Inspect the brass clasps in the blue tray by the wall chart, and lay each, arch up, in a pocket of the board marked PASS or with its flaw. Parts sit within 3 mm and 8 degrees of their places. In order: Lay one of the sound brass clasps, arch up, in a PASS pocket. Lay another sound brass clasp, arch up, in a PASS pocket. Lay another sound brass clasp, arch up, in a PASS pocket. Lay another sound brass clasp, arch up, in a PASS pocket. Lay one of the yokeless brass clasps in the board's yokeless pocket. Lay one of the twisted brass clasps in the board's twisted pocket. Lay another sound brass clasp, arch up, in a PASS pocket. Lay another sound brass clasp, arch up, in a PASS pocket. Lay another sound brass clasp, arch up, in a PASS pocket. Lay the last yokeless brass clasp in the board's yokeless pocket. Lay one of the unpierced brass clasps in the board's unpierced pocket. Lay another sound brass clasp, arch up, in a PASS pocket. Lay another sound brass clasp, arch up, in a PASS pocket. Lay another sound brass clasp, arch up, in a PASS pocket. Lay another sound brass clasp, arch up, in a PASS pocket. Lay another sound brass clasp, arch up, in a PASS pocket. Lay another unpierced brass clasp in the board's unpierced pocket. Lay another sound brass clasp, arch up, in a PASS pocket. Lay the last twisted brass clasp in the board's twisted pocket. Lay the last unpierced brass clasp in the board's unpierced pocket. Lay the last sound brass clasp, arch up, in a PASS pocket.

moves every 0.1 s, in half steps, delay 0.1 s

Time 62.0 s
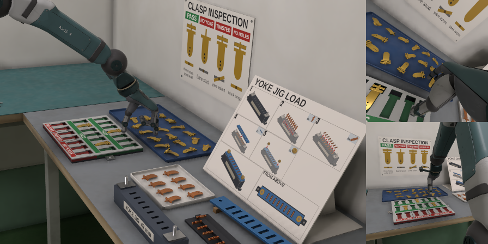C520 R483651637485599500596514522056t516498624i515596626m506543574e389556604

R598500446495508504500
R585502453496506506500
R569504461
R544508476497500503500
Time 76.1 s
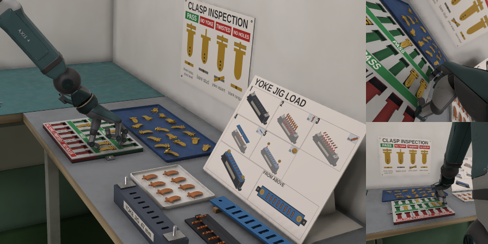C520 R457656620507599485590500545044t516508617i514591622m506544568e367544597

R587480524505508507500t501494504i500502502m500500505
R602494530506510506500
R607498532506510506500t500498500
R608498534506508504500t499498500m500500501
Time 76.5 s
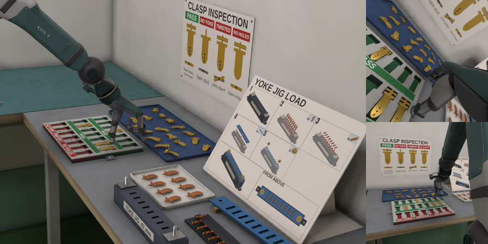C520 R475653625501599488592504539056t516499625i515596626m506544573e381550600

R609500533506508504500
R609500532506508504500
R607500532506508504500
R605500533506508504500
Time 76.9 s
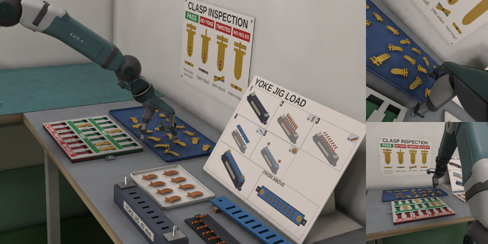C520 R497652632496600491594507533057t515497624i515596626m506544574e398563605

R600500530506508504500
R586502527506508504500
R569506520505510502500
R545510514505508502500
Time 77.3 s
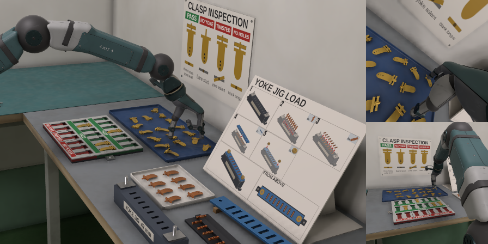C520 R516653638491599495596510528057t515497624i515596626m506544574e412582608

R524512507503506501500
R510508503
hold
hold
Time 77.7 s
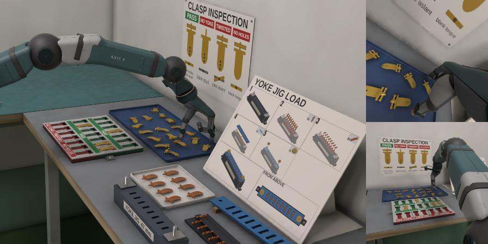C520 R521655640489599497596511524057t515497624i515596626m506544574e414587609

hold
hold
R502508499
R504516499
R503518497
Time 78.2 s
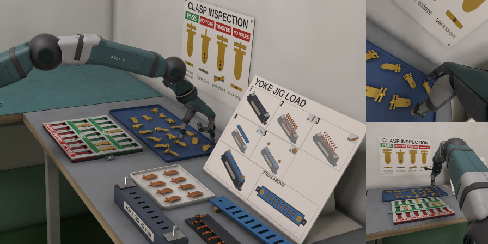C520 R521656640490599497596511524057t515497624i515596626m506544574e415588609

R501512496
R495504485500502500500
R491500474501504502500
R488496466499506504500
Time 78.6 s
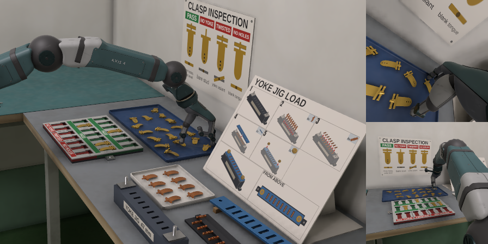C520 R521658638489599497597511524057t515497624i515596626m506544574e414586608

R488496466499506504500
R486498467499504504500
R486498467499504504500
R489498468499504504500
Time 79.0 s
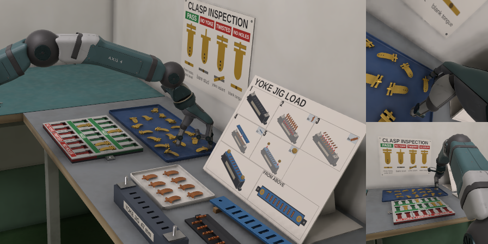C520 R518657631486599497597514520057t515497624i515596626m506544574e413582605

R491498475
R495488487499500498500
R501484497498496494500t500505500i500496500
R517498511497488486500t500509496i500490493
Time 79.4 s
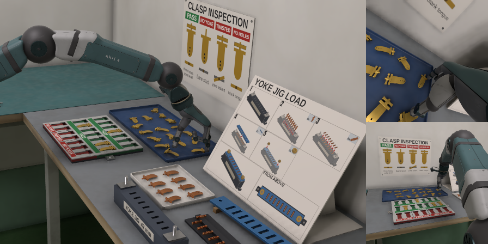C520 R517656627486599497597514519057t515498625i515596626m506544574e411580604

R529520522495482479500t500511490i501490492
R526530520495484479500t500512484i501488483
R517524511497490484500t501509494i500498499
R506514504499494490500t500504499i500496497m500500497
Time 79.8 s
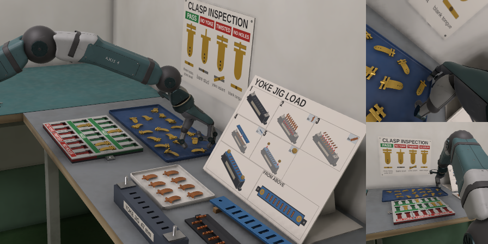C520 R522659630499600493596503528034t516513613i516580613m506544574e412581605

Rt500501496i500499496m500499500
Rt499501497i500498497m500499500
Rt499502498i500499500m500500497
Rt500500497i500500496m500501501
